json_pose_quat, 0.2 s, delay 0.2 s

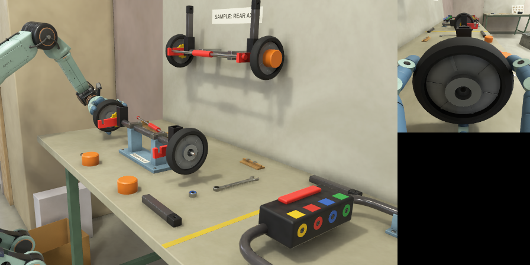R 468 -49 102, 0 -98 -19, -86 9 -49, 132, tips 0 -75 147, 64 36 147, -64 36 147. Base. Camera -113 -1438 422, 58 77 -25, 80 -59 2
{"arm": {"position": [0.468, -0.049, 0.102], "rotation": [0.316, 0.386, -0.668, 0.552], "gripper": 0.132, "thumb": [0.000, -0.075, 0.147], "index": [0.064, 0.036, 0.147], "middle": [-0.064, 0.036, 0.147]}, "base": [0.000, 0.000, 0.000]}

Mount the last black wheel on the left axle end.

{"arm": {"position": [0.469, -0.053, 0.101], "rotation": [0.335, 0.368, -0.640, 0.586], "gripper": 0.117, "thumb": [0.000, -0.044, 0.150], "index": [0.025, 0.009, 0.148], "middle": [-0.026, 0.009, 0.147]}}
